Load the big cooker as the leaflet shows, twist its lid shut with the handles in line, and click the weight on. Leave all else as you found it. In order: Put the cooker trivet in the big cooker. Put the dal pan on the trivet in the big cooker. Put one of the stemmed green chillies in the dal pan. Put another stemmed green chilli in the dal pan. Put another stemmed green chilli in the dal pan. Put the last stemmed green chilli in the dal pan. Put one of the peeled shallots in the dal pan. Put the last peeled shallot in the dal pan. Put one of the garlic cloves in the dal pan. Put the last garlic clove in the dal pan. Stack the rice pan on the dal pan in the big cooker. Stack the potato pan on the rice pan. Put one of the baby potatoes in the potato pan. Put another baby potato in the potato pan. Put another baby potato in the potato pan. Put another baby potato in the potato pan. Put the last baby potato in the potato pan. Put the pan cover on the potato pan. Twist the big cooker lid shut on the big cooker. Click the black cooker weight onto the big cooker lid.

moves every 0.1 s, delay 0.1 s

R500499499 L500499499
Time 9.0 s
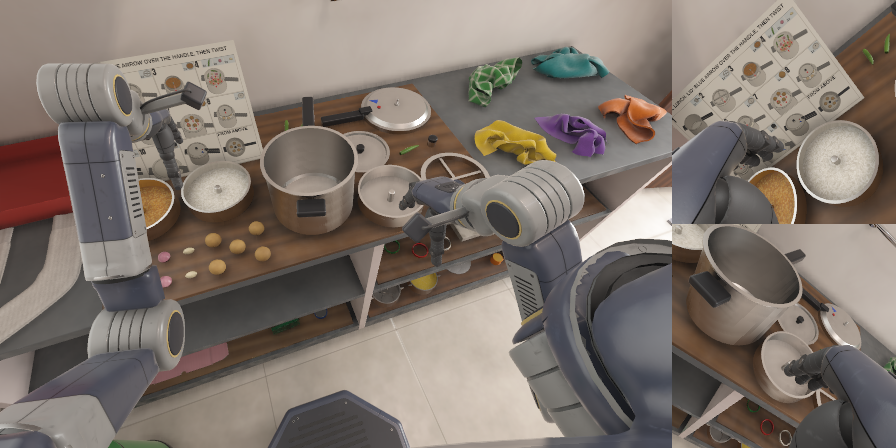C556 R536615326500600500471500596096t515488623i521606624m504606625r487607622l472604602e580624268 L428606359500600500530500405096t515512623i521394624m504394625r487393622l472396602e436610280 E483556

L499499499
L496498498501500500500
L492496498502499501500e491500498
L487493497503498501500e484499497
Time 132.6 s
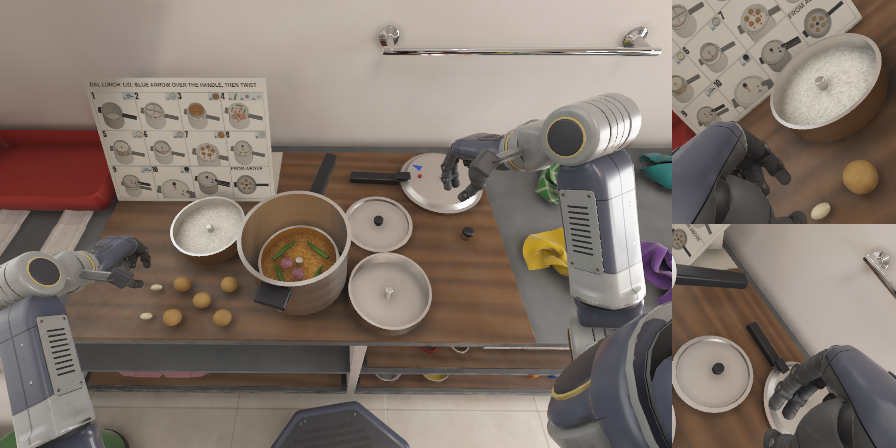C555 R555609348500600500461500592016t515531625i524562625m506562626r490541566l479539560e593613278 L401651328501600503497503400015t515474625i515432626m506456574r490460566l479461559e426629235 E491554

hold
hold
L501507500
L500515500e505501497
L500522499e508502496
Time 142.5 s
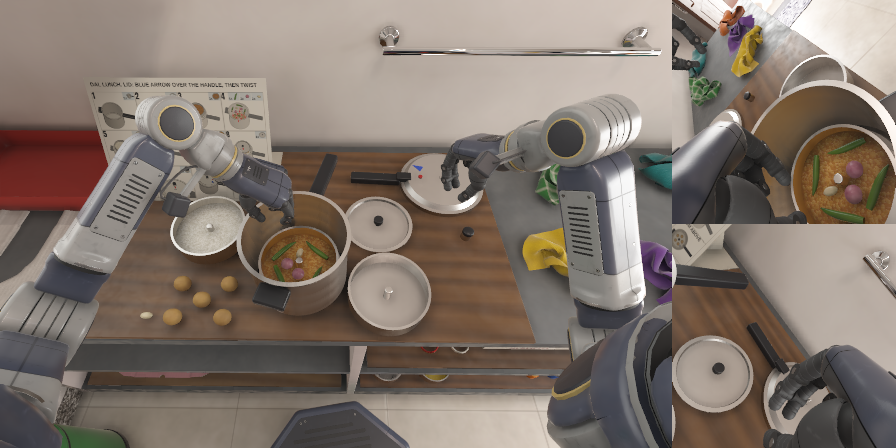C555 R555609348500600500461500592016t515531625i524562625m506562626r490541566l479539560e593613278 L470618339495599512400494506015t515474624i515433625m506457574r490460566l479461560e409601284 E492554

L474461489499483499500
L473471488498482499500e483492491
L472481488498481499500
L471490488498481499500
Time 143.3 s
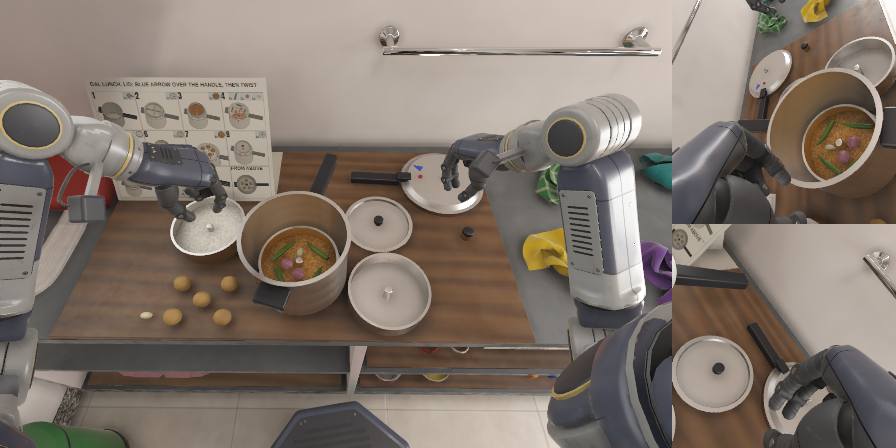C555 R555609348500600500461500592016t515531625i524562625m506562626r490541566l479539560e593613278 L446603330494600506412497453015t515474624i515433625m506457574r490460566l479461560e397602271 E492554

L472524488499481499500
L472528488499482499500
L472530488500482499500e514524462
L472530488500482499500
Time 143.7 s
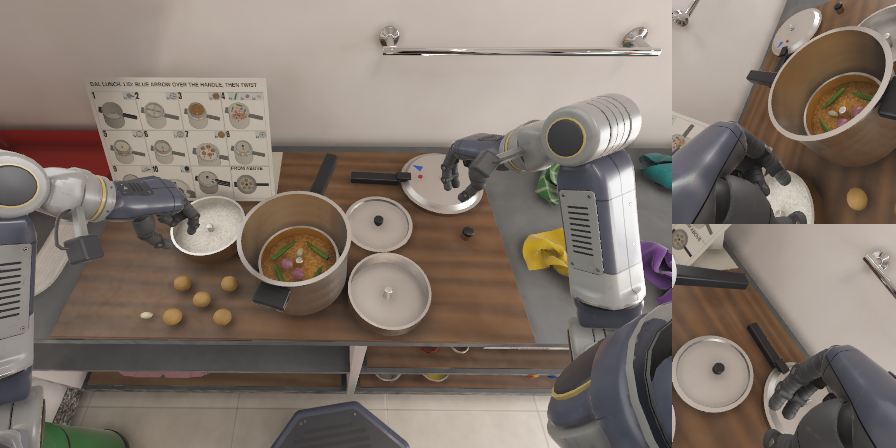C555 R555609348500600500461500592016t515531625i524562625m506562626r490541566l479539560e593613278 L434614325496600503428499430015t515474624i515433625m506457574r490460566l479461560e400613255 E492554

L472530488500482499500
L472530488500481499500
L472530488500481499500
L472530488500482499500
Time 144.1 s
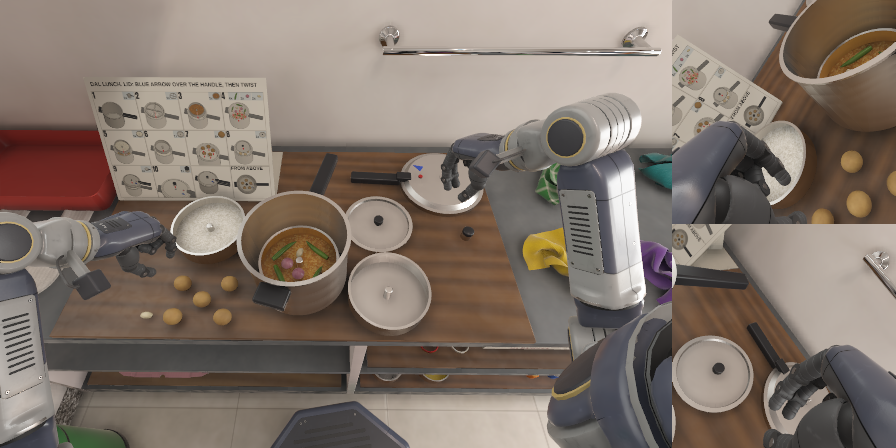C555 R555609348500600500461500592016t515531625i524562625m506562626r490541566l479539560e593613278 L420629320497600502454500411015t515474624i515433625m506457574r490460566l479461560e415625237 E492554

L472530488500482499500
L472530488501482499500
L473530488501482499500
L474528488500483499500
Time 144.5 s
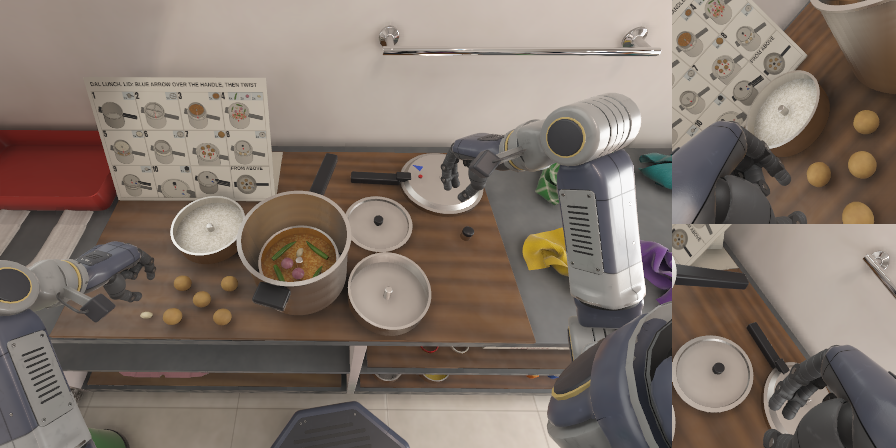C555 R555609348500600500461500592016t515531625i524562625m506562626r490541566l479539560e593613278 L409641315499600502476502403015t515474624i515433625m506457574r490460566l479461560e428630232 E492554

L478523490500485499500
L482518492501488500500
L490510495500494500500
L497503497500498500500
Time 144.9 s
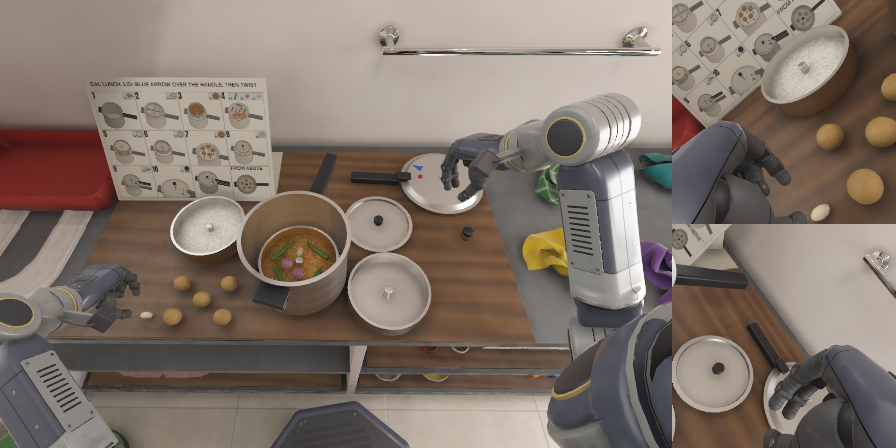C555 R555609348500600500461500592016t515531625i524562625m506562626r490541566l479539560e593613278 L401651312500600503497503400015t515474624i515433625m506457574r490460566l479461560e441632232 E492554

L500500499
hold
hold
hold
L500507500
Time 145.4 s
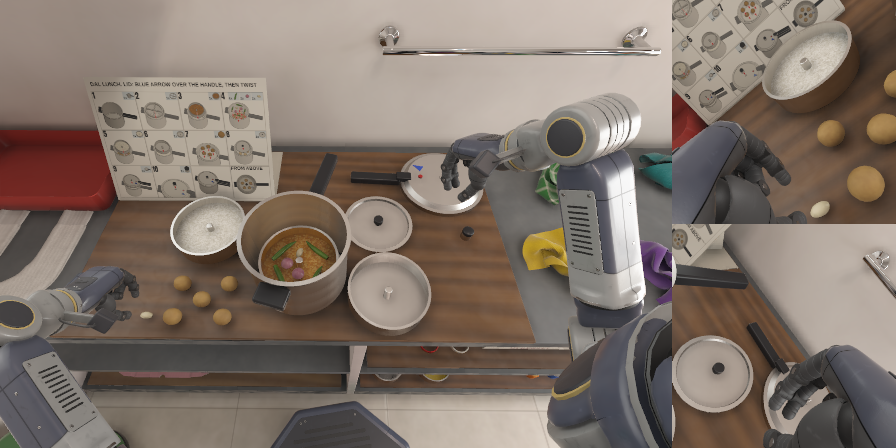C555 R555609348500600500461500592016t515531625i524562625m506562626r490541566l479539560e593613278 L400651312500600503497503400015t515474624i515433625m506457574r490460566l479461560e442632232 E491554

L500515500
L500521500
L500523500
L500521499
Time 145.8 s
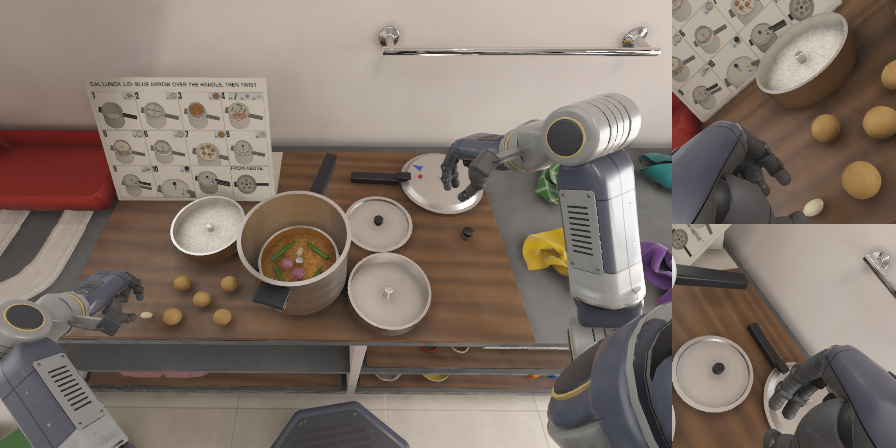C555 R555609348500600500461500592016t515531625i524562625m506562626r490541566l479539560e593613278 L400657312500600503497503400015t515474624i515433625m506457574r490460566l479461560e446632232 E492554

L500517499
L500512499
L500509499
L500505499
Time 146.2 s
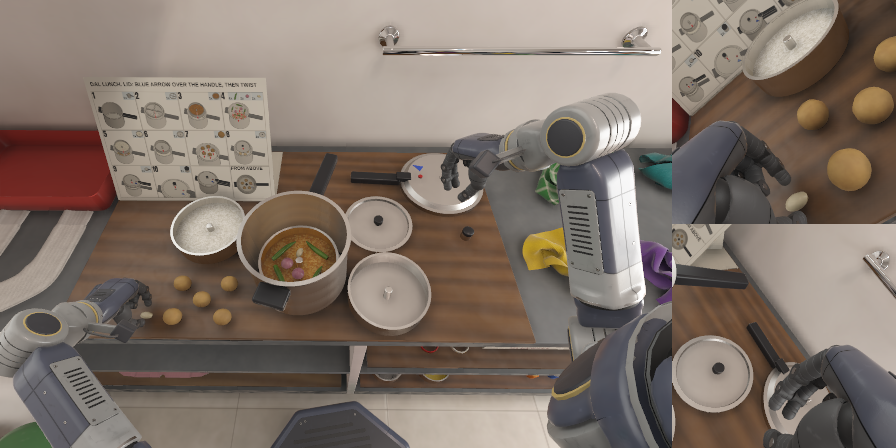C555 R555609348500600500461500592016t515531625i524562625m506562626r490541566l479539560e593613278 L400665312500600503497503400015t515474624i515433625m506457574r490460566l479461560e450632233 E491554

hold
Lt500495500i500504500
Lt500494500i500505500
hold
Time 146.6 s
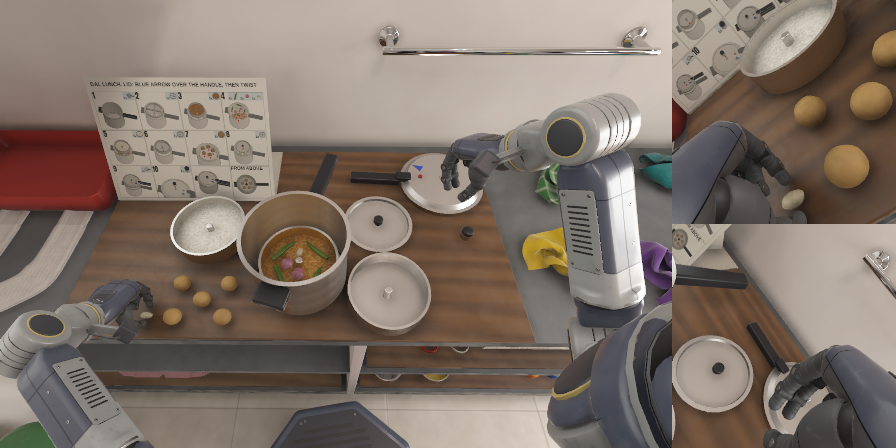C555 R555609348500600500461500592016t515531625i524562625m506562626r490541566l479539560e593613278 L400666312500600502497502400014t515474624i515433625m506457574r490460566l479461560e450632233 E491554

Lt500494500i500505500
Lt500495500i500505500
Lt500494500i500505500
Lt500493499i501505500
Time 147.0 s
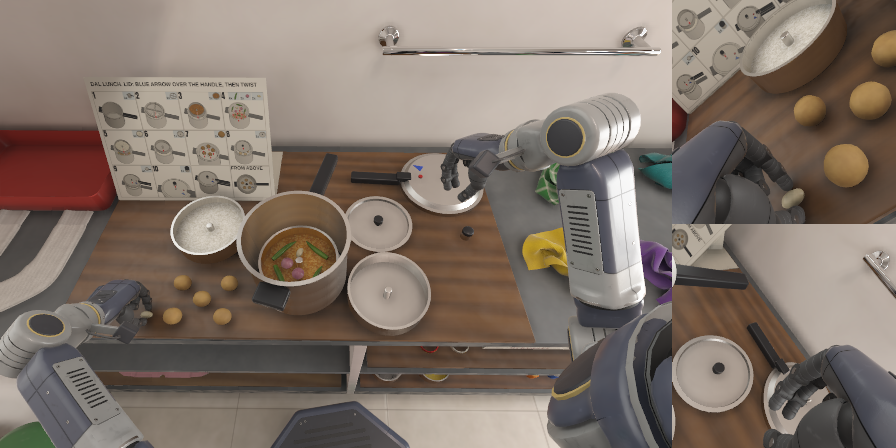C555 R555609348500600500461500592016t515531625i524562625m506562626r490541566l479539560e593613279 L400666312500600502497502400006t515469625i515439626m506457574r490460566l479461560e450632233 E491554

Lt501493499i501506500
Lt501496499i501503499
Lt501492497i501508497m500500498r500500498l500500498
L500499499t501491497m500500497r500500497
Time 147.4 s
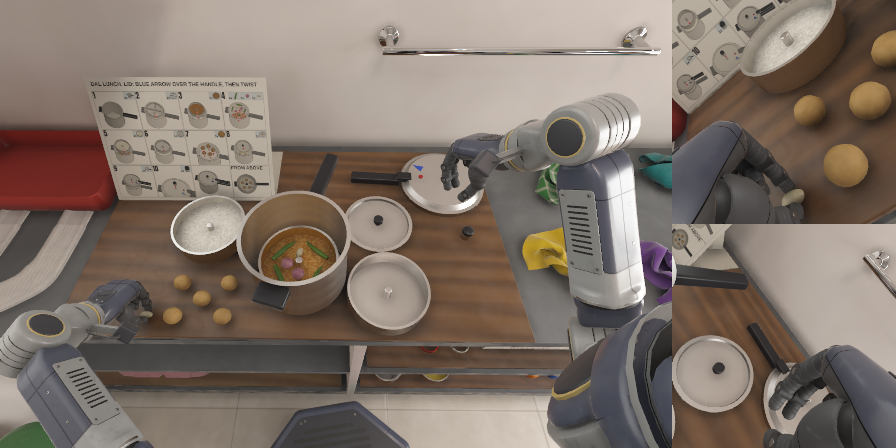C555 R555609348500600500461500592016t515531625i524562625m506562626r490541566l479539560e593613279 L400666312500600502497502400002t515466625i516442626m506457574r490460566l479461560e450632233 E491554

L500493499t501490497i501509497m500500497l501500497
L500484499m500500497r500500497
L500473499m500500497r500500497l501499497
L499466499
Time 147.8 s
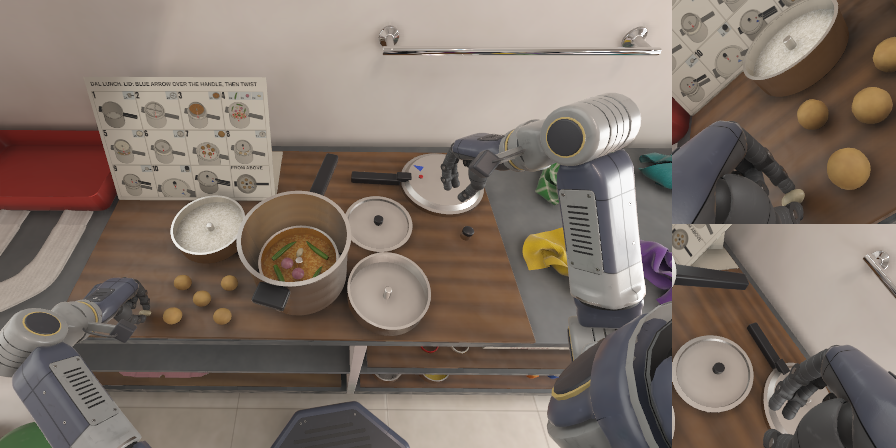C555 R555609348500600500461500592016t515531625i524562625m506562626r490541566l479539560e593613278 L400663312500600503497503400001t515465625i516443626m506457571r490460563l479461557e449632233 E492554

L500468499m500500497r500500497l500500498
L500475499m500500497r500500497l500500498
L500485499
Lm500500497r500499498
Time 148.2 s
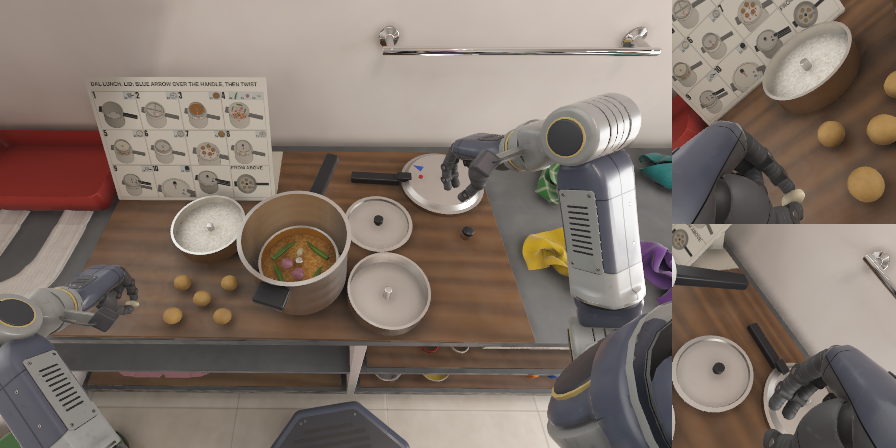C555 R555609348500600500461500592016t515531625i524562625m506562626r490541566l479539560e593613278 L400650312500600503497503400001t515465625i516443626m507456567r490460560l479460554e441632232 E492554

Lm500499498l500499499
hold
L501499500r499499499
L510494502
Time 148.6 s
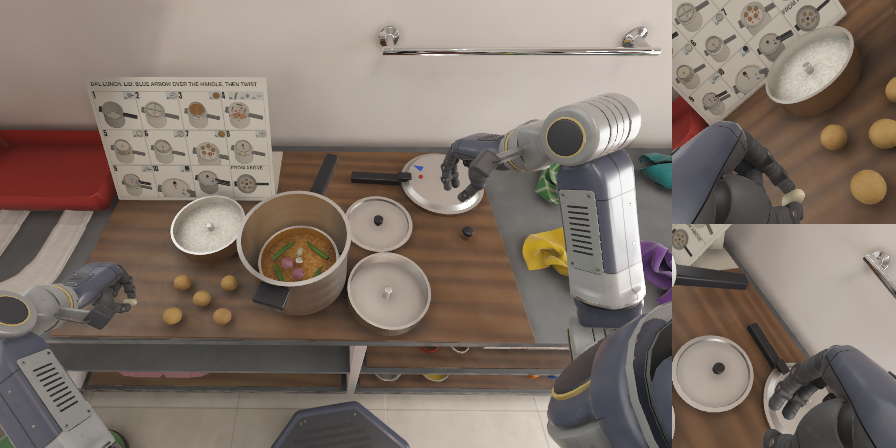C555 R555609348500600500461500592016t515531625i524562625m506562626r490541566l479539560e593613278 L400648312500600503497503400001t515465625i516443626m507455565r490459558l479459552e440632232 E491554

L521487505500500499500
L532480509500499498500
L539476511500499498500
L543474512500499498500
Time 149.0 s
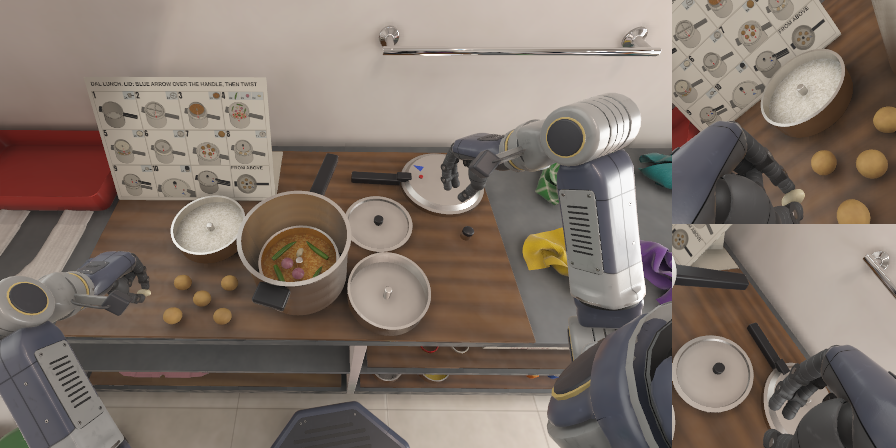C555 R555609348500600500461500592016t515531625i524562625m506562626r490541566l479539560e593613278 L411642315502600502498502400001t515465625i516443626m507455565r490459558l478459552e441632233 E492554

L545473513500499498500
L545473513501500497500
L545473513501500497500
L545474513500499497500
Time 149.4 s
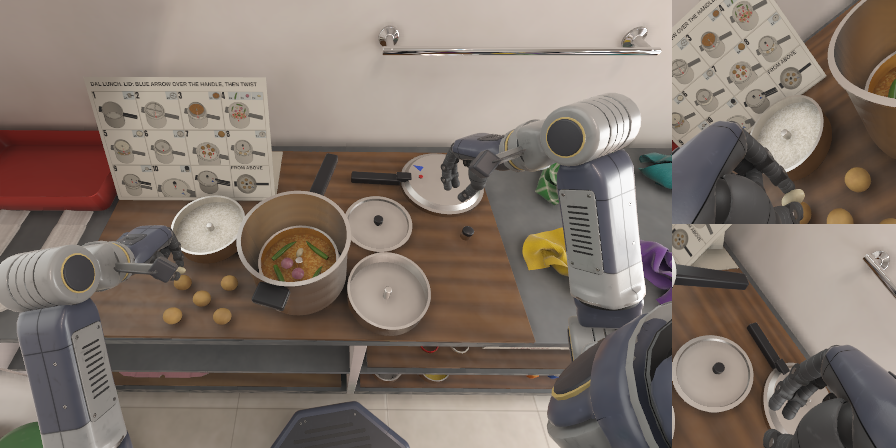C555 R555609348500600500461500592016t515531625i524562625m506562626r490541566l479539560e593613278 L431630321505600503499503400001t515465625i516443626m507455565r490459558l478459552e433631235 E491554

L547476513500499497500
L548480514500499497500
L550485514501499497500
L551495514501499497500e496489536
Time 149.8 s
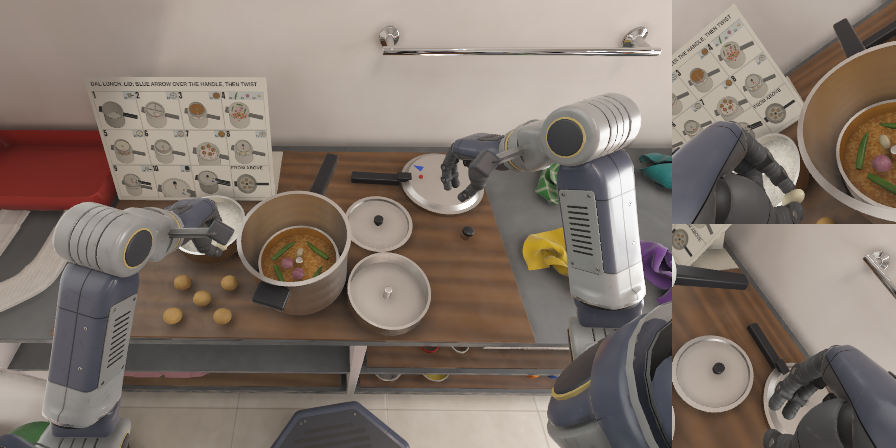C555 R555609348500600500461500592016t515531625i524562625m506562626r490541566l479539560e593613278 L454620328508600503500503400001t515465625i516443626m507455565r490459558l478459552e419625254 E492554

L550506514500499497500e504492529
L546519513500499497500e511499516
L542529511501499497500e515504504
L537537509
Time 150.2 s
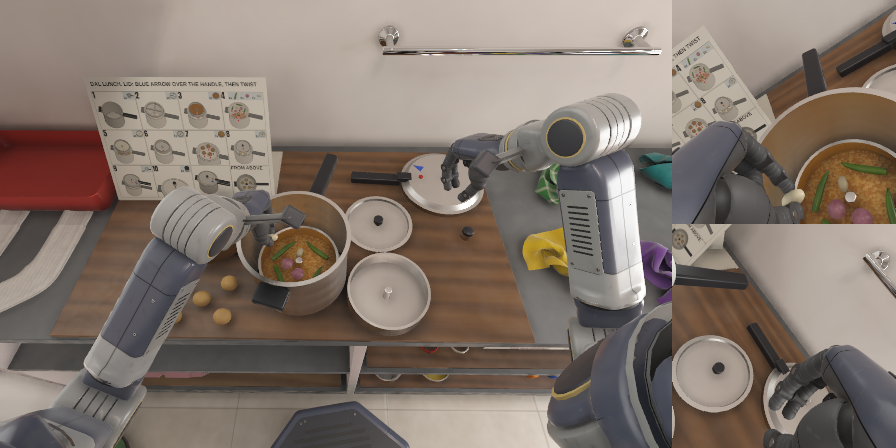C555 R555609348500600500461500592016t515531625i524562625m506562626r490541566l479539560e593613278 L472626334511599503502503400001t515465625i516443626m507455565r490459558l478459552e421623262 E491554

L532541508501500498500
L524544506
L515545504
L507539501
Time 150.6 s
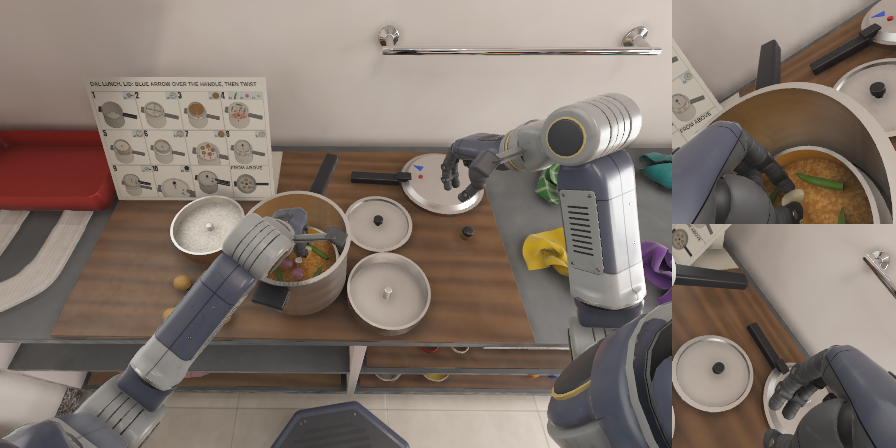C555 R555609348500600500461500592016t515531625i524562625m506562626r490541566l479539560e593613278 L485644337513599503502503400001t515465625i516443626m507455565r490459558l478459552e427626260 E491554

L501530499500499499500
L499520499e502503489
L499513499t501493498i501507498r500499500e500501494
L499507499t500498499i500502499
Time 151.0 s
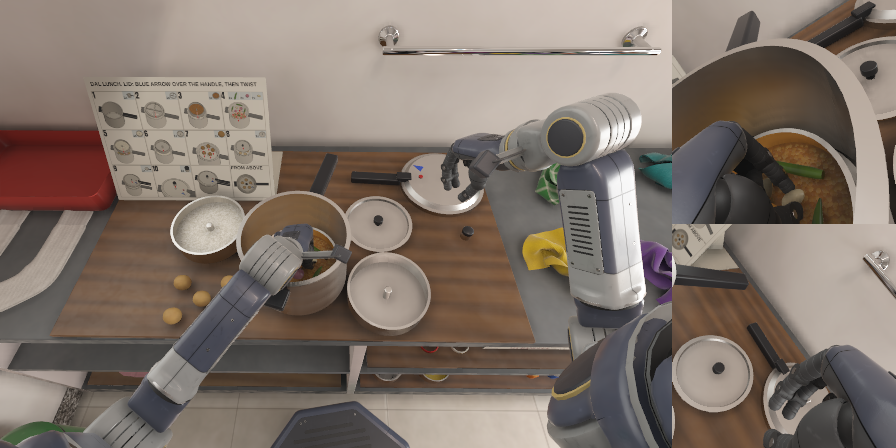C555 R555609348500600500461500592016t515531625i524562625m506562626r490541566l479539560e593613278 L487656338514599503503503400001t515465625i516443626m507455565r490459558l478459552e430629253 E491554

L499502499t500501500i500499500r500501500
L499500499t500502500i500498500r500501500
Lt500503500i499497500
Lt500504500i499496500
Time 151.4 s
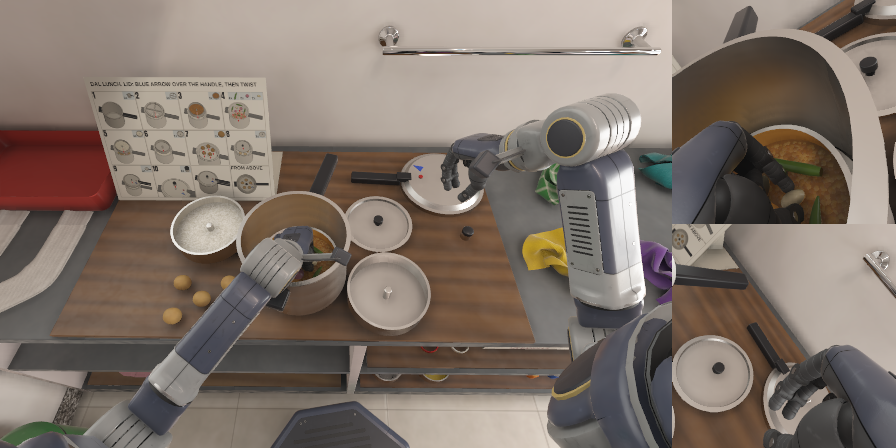C555 R555609348500600500461500592016t515531625i524562625m506562626r490541566l479539560e593613278 L487657338514599503503503400004t515467625i516441626m507455565r490459558l478459552e430629252 E491554

Lt500504500i499495500m500500502r500500502l500501502
Lt501504500i500497500m500503504r500502503l501502503
Lm500502505r500501506l500501505
Lm500500503
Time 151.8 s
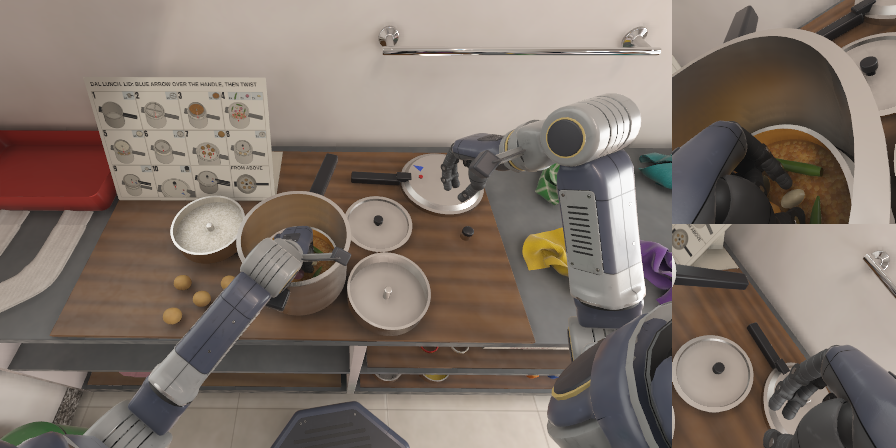C555 R555609348500600500461500592016t515531625i524562625m506562626r490541566l479539560e593613278 L486657338514599503503503400009t515471624i515436626m507457567r490460560l479461555e430629252 E491554

Lt500501500m500500503l500500503
Lr500500502
Lm500501503r500500502l501500502
hold
Lm500500502
L499498499t499500500m499499502
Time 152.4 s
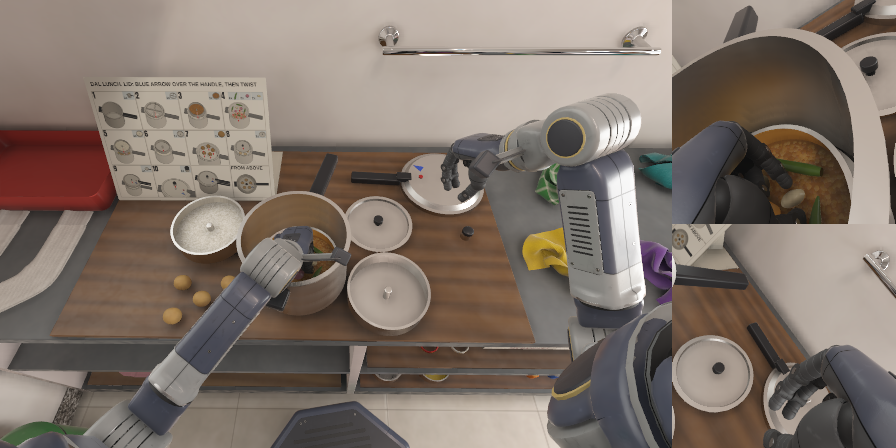C555 R555609348500600500461500592016t515531625i524562625m506562626r490541566l479539560e593613278 L487657338514599503503503400010t515472624i515436626m507458572r490460566l479461559e430629252 E491554

L499489499t499499500
L499478499t500498500
L498466500
L495458501t500502500i499497500
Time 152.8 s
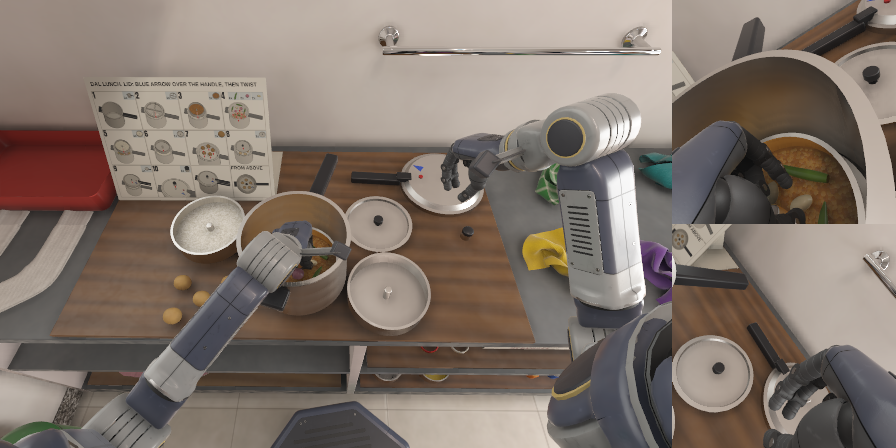C555 R555609348500600500461500592016t515531625i524562625m506562626r490541566l479539560e593613278 L486651338514599504503503400009t515471624i516436626m506457574r490460566l479461559e430628254 E491554

L487454504500501501500t500503500e487486531
L479454507e484482532
L470458511499500502500
L463464514499501502500i500499500
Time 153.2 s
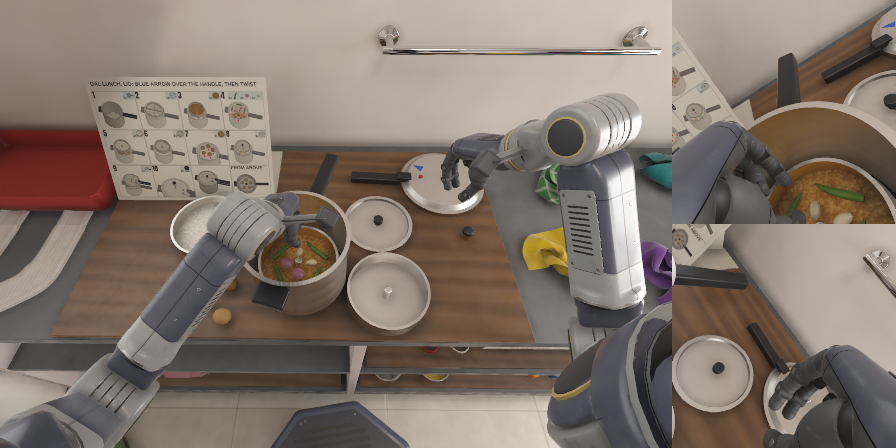C555 R555609348500600500461500592016t515531625i524562625m506562626r490541566l479539560e593613278 L480631341512599503502503400013t515473624i515434626m506457574r490460566l479461559e424623266 E491554

L458472516498501503500
L455480518498501503500
L453492519499501503500
L452504519499501503500
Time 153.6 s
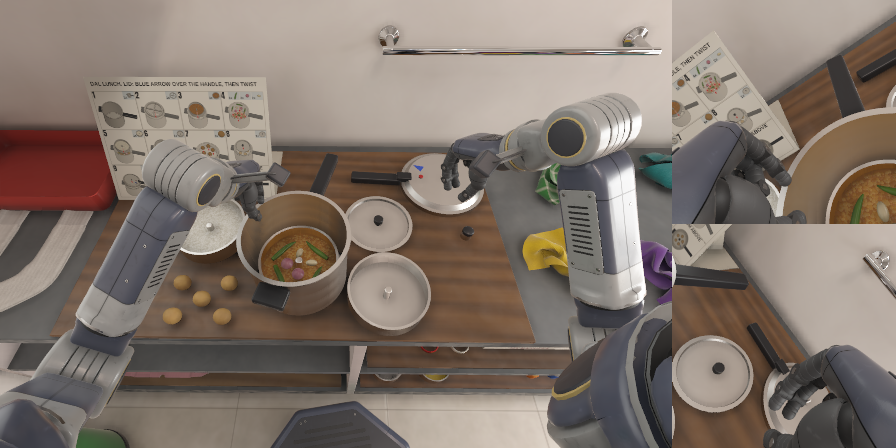C555 R555609348500600500461500592016t515531625i524562625m506562626r490541566l479539560e593613278 L461620348508600501501501400013t515473624i515433626m506457574r490460566l479461559e417616273 E491554

L454515518499500503500e486497491
L457524517499500503500
L460531515499501503500
L463534514500501503500
